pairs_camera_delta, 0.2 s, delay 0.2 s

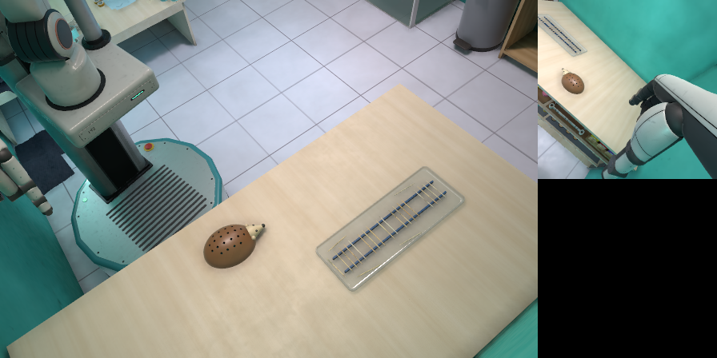R -450 10 805, 12 54 83, 73 52 -44, 97, tips 21 -16 175, 22 143 178, 9 62 106, -14 57 93, -30 55 85. Base. Camera 954, -11 -54 -83

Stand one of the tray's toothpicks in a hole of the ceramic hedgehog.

position x=+0 y=+0 z=+0 rotation rx=-0.1 ry=-0.2 rz=+0.1 grip=-1 thumb thumb_x=+0 thumb_y=+0 thumb_z=+0 index index_x=+0 index_y=+5 index_z=-2 middle middle_x=+0 middle_y=+0 middle_z=+0 ring ring_x=+0 ring_y=+0 ring_z=+0 little little_x=+0 little_y=+0 little_z=+0 | base forward=+41 left=+69 turn_left=+0.0
